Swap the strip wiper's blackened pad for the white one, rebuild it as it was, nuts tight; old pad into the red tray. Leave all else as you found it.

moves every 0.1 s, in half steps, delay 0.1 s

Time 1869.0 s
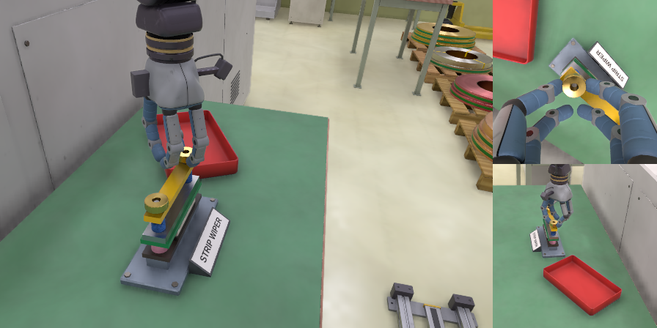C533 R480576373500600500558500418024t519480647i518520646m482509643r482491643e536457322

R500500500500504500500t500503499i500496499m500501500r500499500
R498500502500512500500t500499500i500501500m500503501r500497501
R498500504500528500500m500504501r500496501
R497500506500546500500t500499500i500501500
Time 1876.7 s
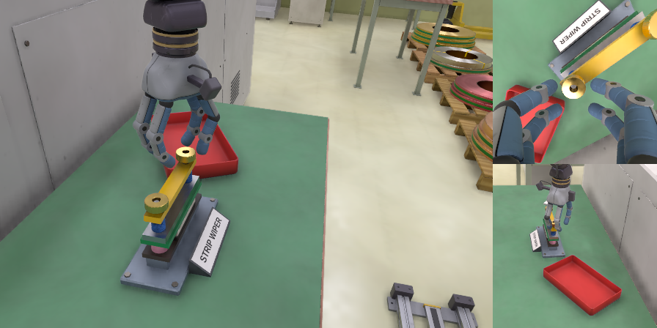C533 R481576380500600500415500448041t518471647i518528647m482527646r482473646e536458326

R517500504498616500500m500501500
R518500500498616500500r500499500
R518500496500616500500
R515500492500616500500
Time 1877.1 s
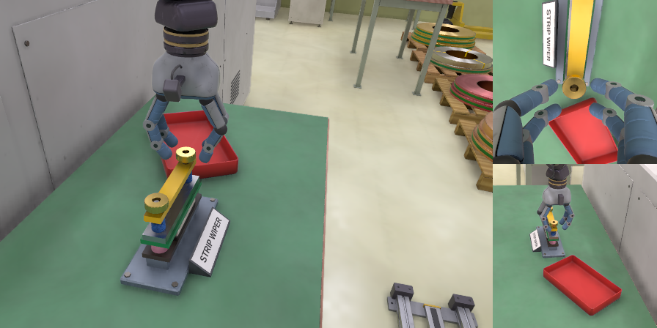C533 R484576380500600500403500526041t519471647i518528647m482527646r482473646e538457325

R515500490498616500500
R513500488498616500500
R508502485498616500500
R504500483500616498500
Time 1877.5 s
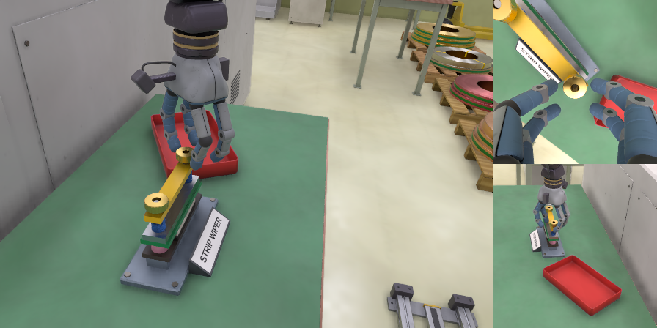C533 R487576378500600500452500588041t519471647i518528647m482528646r482472646e540456324

R502500482500616498500
R498500482498616500500
R496500482498616500500
R492500485498616500500
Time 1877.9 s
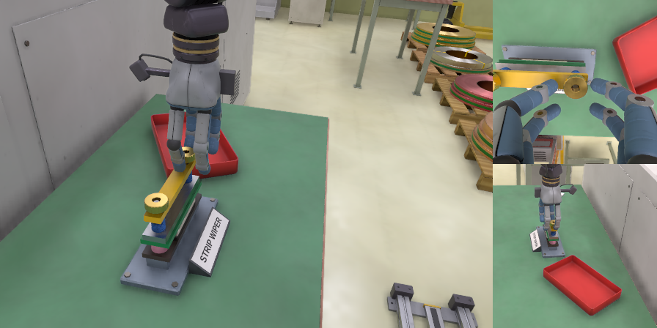C533 R488576375500600500521500598041t519471647i518528647m482528646r482472646e540455322

R488500487500616500500
R487500489500616500500
R485500492500616500500
R483500496498616500500
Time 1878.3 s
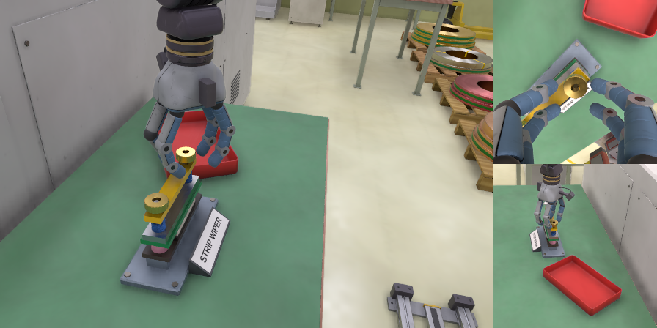C533 R485576372500600500590500543041t519471647i518528647m482528646r482472646e539455321

R482500498498616500500
R482500502498616500500
R484500504500608498500
R490500503500570498500
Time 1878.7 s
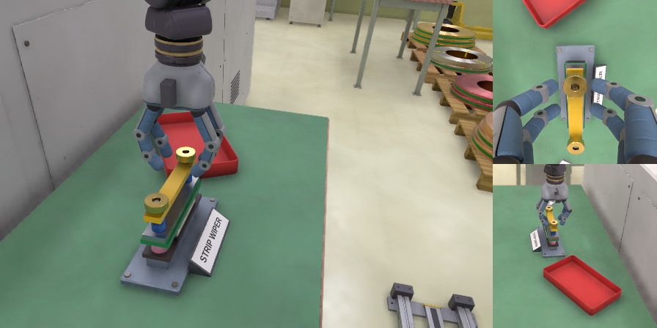C533 R482576372500600500596500473041t519471647i518528647m482528646r482472646e538456321

R496502500500530500500
hold
hold
Rt500503499i500497499m500499500r500501500
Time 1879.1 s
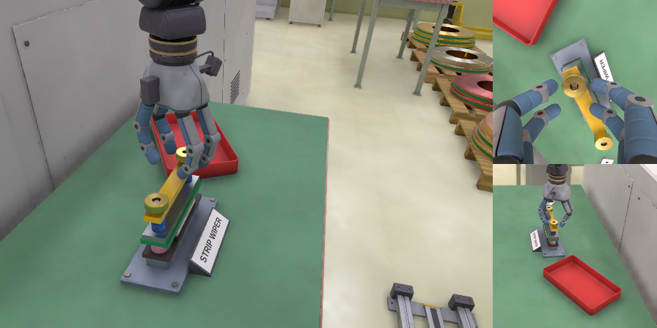C533 R481576372500600500583500444041t519471647i518528647m482528646r482472646e537456321

Rt500506499i500494499m500495500r500505500
Rt500505500i500494500m500492500r500508500
Rt500504500m500496500r500504500
Rt500504500i500496500m500496500r500504500
Rt500505500i500495500m500496500r500504500
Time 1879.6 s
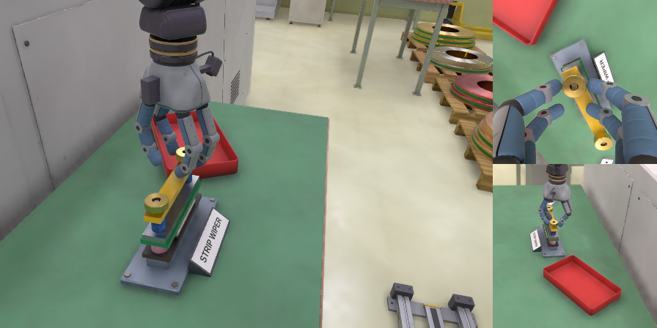C533 R481576372500600500583500445029t519477646i518522647m482522646r482478646e537456321

Rt499500500i500499500m500499500r500501500
Rt500504498i500493497m500494498r500506498
Rt500508497i500487495m500489496r500511496
Rt500511496i500483494m500486495r500514495
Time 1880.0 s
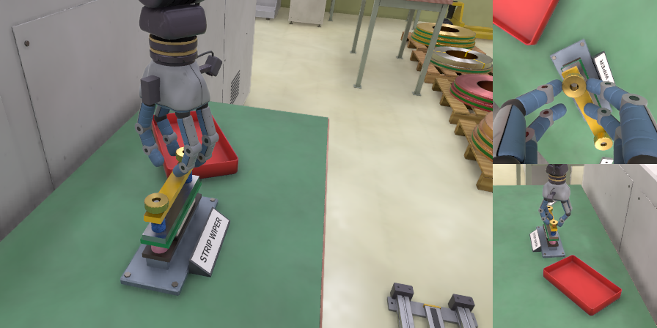C533 R481576372500600500583500445026t518479646i518521646m482518646r482482645e537456321

R500498500500498500500
R502498500500490500500t500512496i500483494m500493497r500507497
R502498500500478500500m500496499r500504499
R506498497500460500500
